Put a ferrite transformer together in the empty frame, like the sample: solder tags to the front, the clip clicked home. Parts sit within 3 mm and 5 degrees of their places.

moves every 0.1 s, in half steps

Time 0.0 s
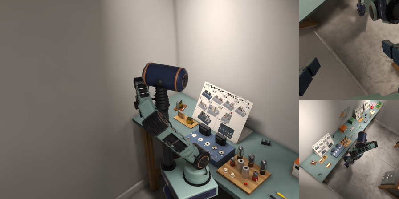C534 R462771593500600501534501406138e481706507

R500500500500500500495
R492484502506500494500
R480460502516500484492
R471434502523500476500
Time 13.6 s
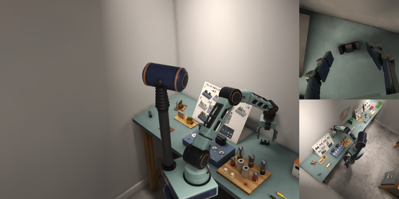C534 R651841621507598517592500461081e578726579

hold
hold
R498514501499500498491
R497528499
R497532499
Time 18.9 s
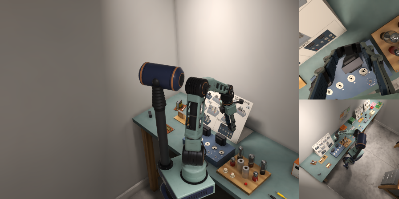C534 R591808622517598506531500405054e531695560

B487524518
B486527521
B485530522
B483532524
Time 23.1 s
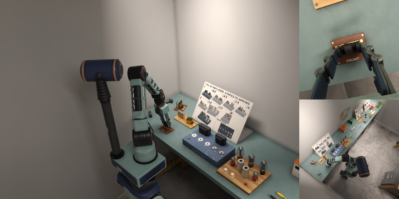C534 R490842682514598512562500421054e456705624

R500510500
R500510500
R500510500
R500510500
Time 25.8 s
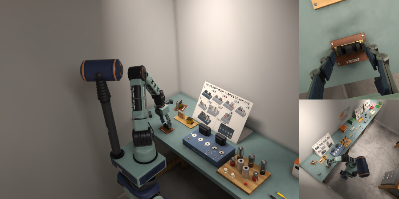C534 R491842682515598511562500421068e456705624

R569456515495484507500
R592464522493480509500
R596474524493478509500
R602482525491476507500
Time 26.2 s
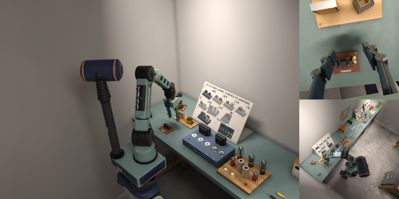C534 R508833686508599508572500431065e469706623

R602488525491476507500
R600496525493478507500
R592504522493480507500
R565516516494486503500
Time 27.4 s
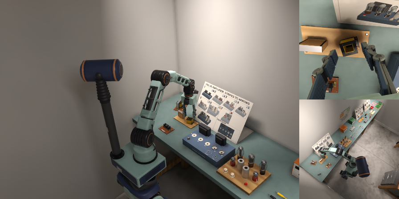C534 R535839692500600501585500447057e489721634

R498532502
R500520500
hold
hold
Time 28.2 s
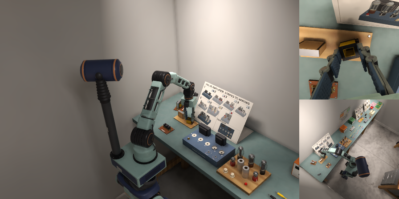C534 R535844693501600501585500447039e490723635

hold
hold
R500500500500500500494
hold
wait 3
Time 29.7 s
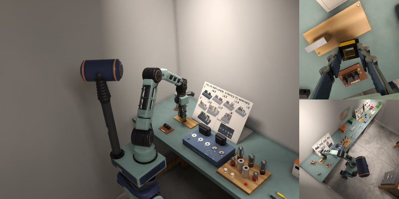C534 R521834689501600501537501407039e475713631

R450488488498568500500
R448490489498570500500
R450492488500570500500
R448492489500570500500
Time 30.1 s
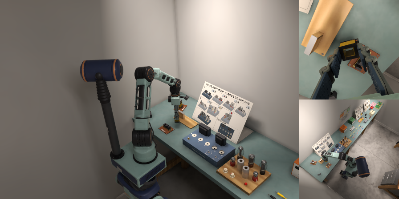C534 R510831687501600501485501401039e465710630

R448492489498568500500
R450496488498568502500
R448498487500570502500
R448504487500564500500
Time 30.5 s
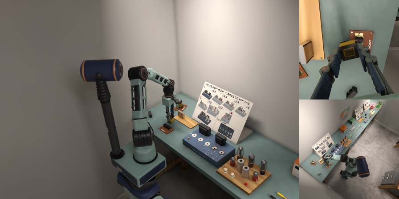C534 R498830684500600501438501422039e456707627

R458516489500546500500
R473524494498526500500
R488518498
R496504501500502500500
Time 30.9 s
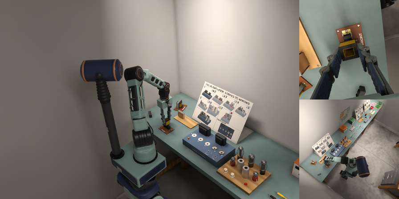C534 R491834683501600500422501438039e451708628

hold
hold
R500502500
R500504498
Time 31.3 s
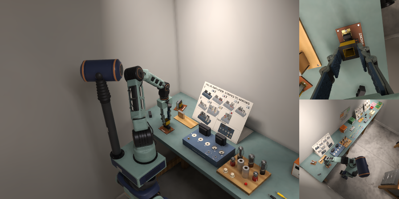C534 R491834683501600501421501438039e451708628

R500508498
R500510498
R502510498
R502510500
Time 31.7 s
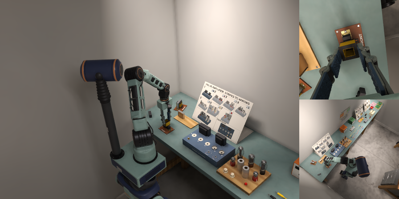C534 R491836682501600501421501438039e451709629

R500510500
R500510500
R500510500
R500512500
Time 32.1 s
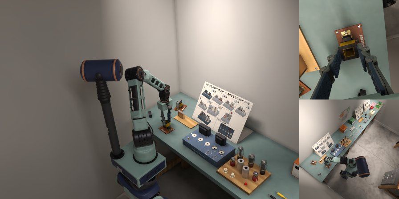C534 R492839683500600501421501438039e452710630

R500510500
R500510500
R500510500
R500510500
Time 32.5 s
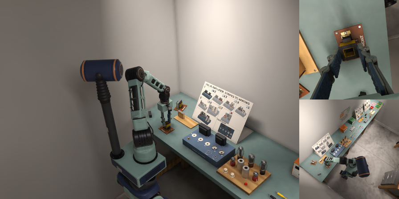C534 R492841683501600501422501438039e452711631

R500508500
R500506500
hold
R500500500
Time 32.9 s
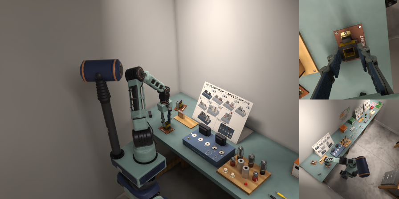C534 R491842683501600501421501438039e452711632

hold
hold
hold
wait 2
R500500500500500500514
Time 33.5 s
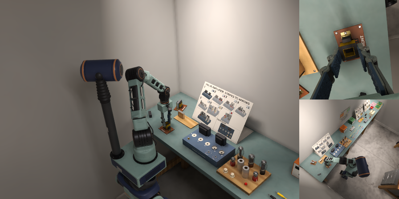C534 R491842683501600501421501438039e452711632

hold
hold
hold
hold
hold
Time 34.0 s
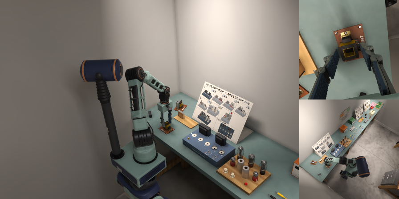C534 R491842683501600501421501438053e452711632

R500480500
R495462505500498500528
R478458531502482502500
R460468560504464503500
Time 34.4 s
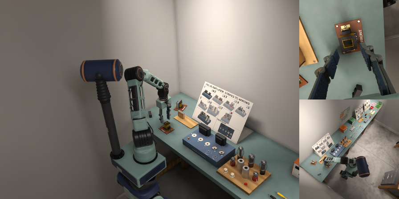C534 R488835687500600502427501431053e451709629

R450480577505452505500
R444492582505444507500
R445500584505442509500
R443502584505442509500
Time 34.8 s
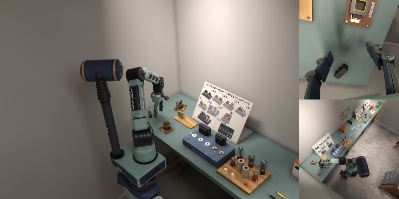C534 R476833705493600503462501408081e452713634

R443506584506442511500
R446512582504444512500
R448518580501446510500
R453526571501454508500
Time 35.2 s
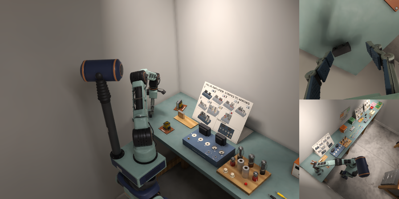C534 R464836722485599499503500400081e455725645

R466530549503470506500
R481532527503486504500
R493520509
hold
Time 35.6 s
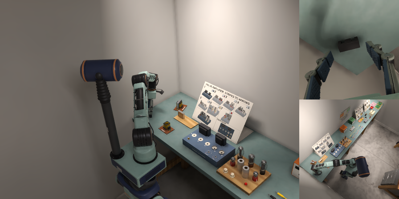C534 R460841728483599498513500401081e456734651

hold
hold
R500516500500500500491
R500532498
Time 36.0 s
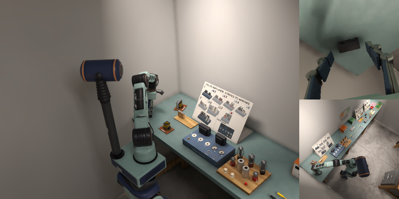C534 R461843728483599499513501401074e456734652

R500538498
R500532500
R500520500
hold
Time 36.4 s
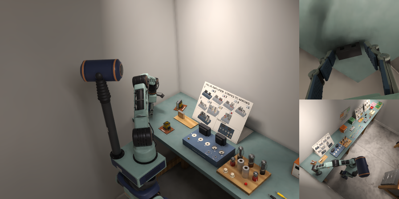C534 R461849727483599498513501401072e456737653

hold
R500498500500500500476
hold
hold
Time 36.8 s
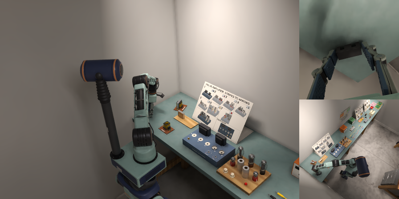C534 R461849727483599498513501401056e456737653

hold
hold
hold
R498500500500500500493
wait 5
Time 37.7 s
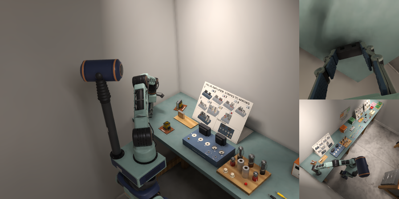C534 R460849727483599498513501401054e456737653

R503480496
R509462489500498500500
R524450469500488500500
R539450446500480500500
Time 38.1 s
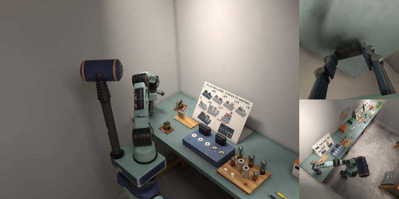C534 R463842724484599498517501401054e457731650

R549456431500474500500e517442457
R554462424498472500500
R556468420498470500500
R556474422498470498500
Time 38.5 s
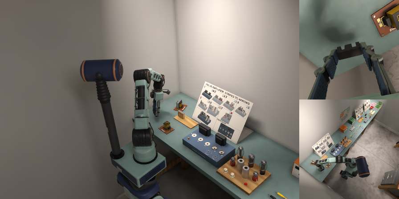C534 R474834708484599495536501407054e462719640

R558476420498470498500
R556480422498472500500
R556486424498472500500
R553494428498476498500
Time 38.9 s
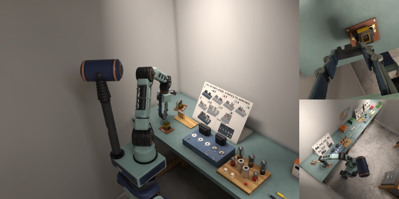C534 R487830691486599492556501417054e467711630

R536510451500486498500
R520522471500494500500
R509518489498498500500
hold
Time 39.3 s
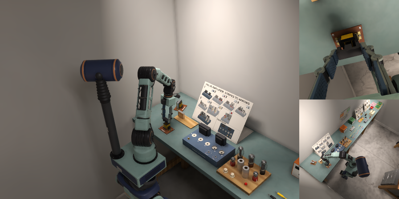C534 R492833683487599491562501421054e470709628

hold
hold
hold
R500504500
R498508500
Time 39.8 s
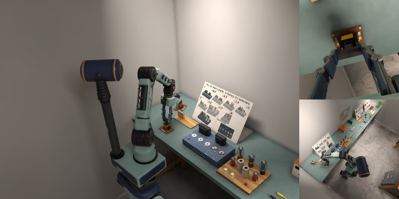C534 R492833683487599490562500421054e470710628

R498510500
R500510500
R500510500
R500510500
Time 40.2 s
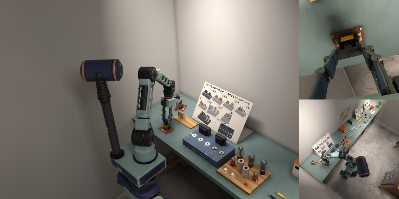C534 R492836683487599490561500421054e470711629

R500508500
R500510500
R500510500
R500510500
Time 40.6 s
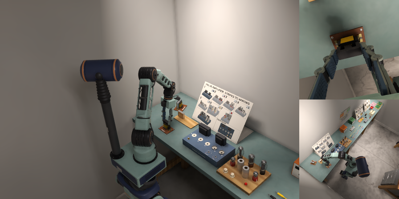C534 R492838683487599490561500421054e471711631

R500510500
R500510498
R500510498
R500508500
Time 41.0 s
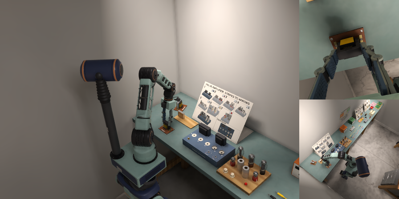C534 R492840683487599490561500421054e471712632

hold
R500504500
R500500500
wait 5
R500500500500500498514
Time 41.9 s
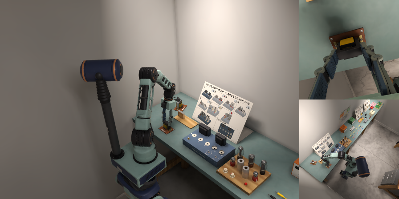C534 R492840683487599490561500421054e471712632

hold
hold
hold
hold
hold
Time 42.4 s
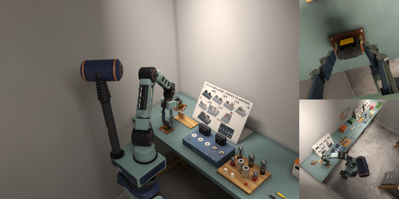C534 R492840683488599490561500421068e471712632

R500482500
R503464504500500500517
R521458519502500498500
R542460541505500495500
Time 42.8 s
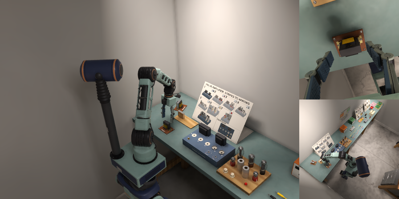C534 R495833686489599491562500421085e470711630

R556470555507500493500
R564480560507500491500
R567488564507500491500
R567494564507500491500
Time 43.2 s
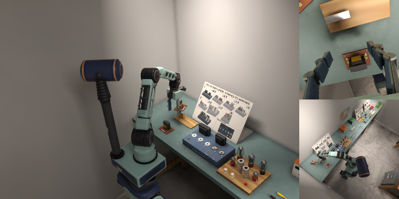C534 R509828699495600496562500421085e474715634

R567500564509500491500
R556508555509500491500
R541518539
R523524521
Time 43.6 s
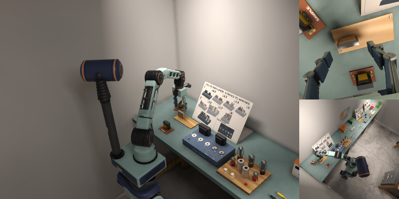C534 R520831709500600500561500421085e479723640

R507516509
hold
hold
hold
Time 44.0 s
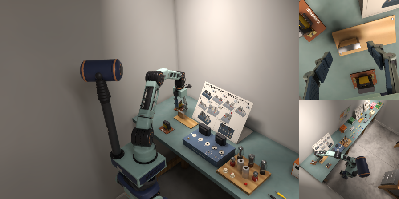C534 R521832710500600501562500421085e480725641

R500510500500500500491
R500520500
R500530498
R500534500
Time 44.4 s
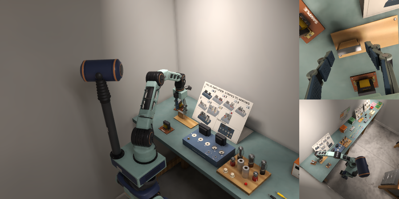C534 R521837710500600500562500421076e480726642

R500530500
R500520500
R500510500
hold
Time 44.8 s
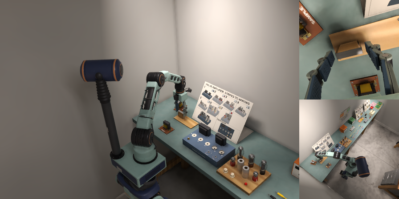C534 R520841710500600500562500421076e481728644

hold
R500500500502500500471
hold
hold
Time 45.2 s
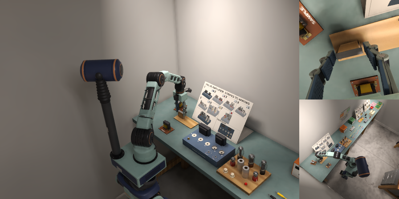C534 R520841710500600501562501421063e481728643

hold
hold
hold
hold
hold
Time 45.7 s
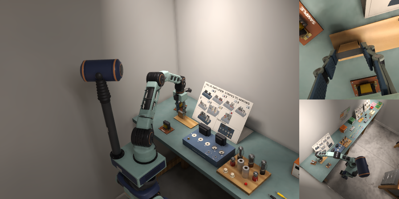C534 R520841710500600501562501421057e481728643

R500482500
R500460500
R500434500
R495424495
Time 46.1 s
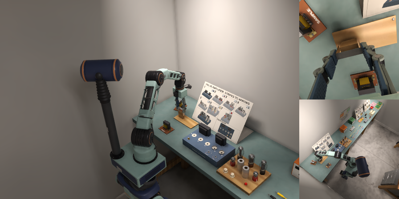C534 R520831710501600502561501421057e480724641

R477432477
R454448456
R438468442
R435484436
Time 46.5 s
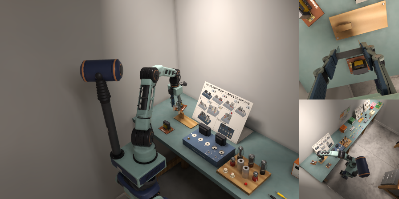C534 R510821700501600502562501421057e473713631

R433494436
R431498435498500500500
R435504438
R442512443
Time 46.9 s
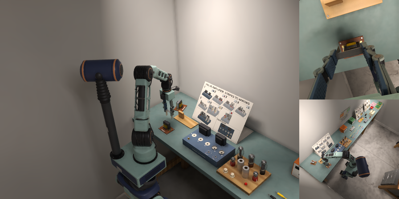C534 R496821687501600502562501421057e466703619

R460522461
R477526479
R491516495
R498506498
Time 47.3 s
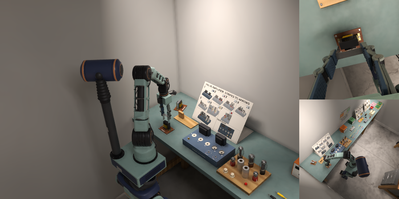C534 R491825682501600501562501421057e464701617

hold
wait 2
R500504500e493502507
R500510500
R500512500
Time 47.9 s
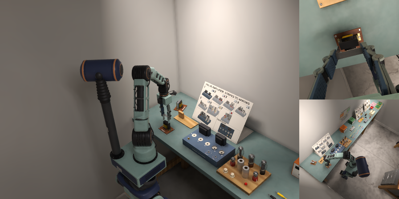C534 R491826682501600501561501421057e463702618

R500512500
R500510500
R500510500
R500510500
